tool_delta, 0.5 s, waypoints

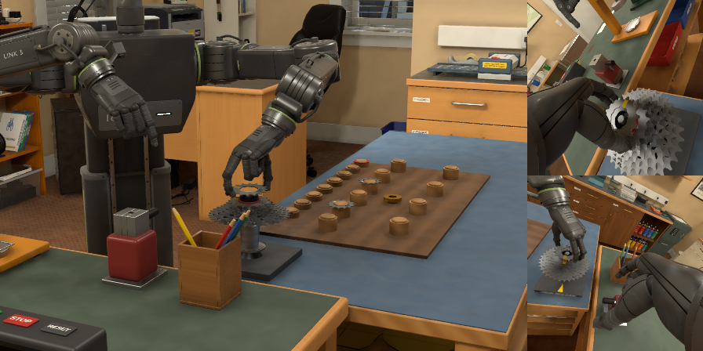R -219 310 1423, 22 96 20, 68 0 -74, 48, tips 12 -2 105, 12 80 105, 5 37 62, -8 34 55, -18 32 50. L -29 412 1448, -2 100 -1, 85 2 53, 63, tips 12 -2 104, 20 -78 105, 5 -78 105, -8 -35 50, -18 -34 45. Base. Camera 557, 0 26 97, 100 1 0

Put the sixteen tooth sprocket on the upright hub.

R500500500t500500500i500499500m500500500r500500500l500500499 L500500503500497501485t500494500i500503500m500503500r500500500l500500500 B500500500
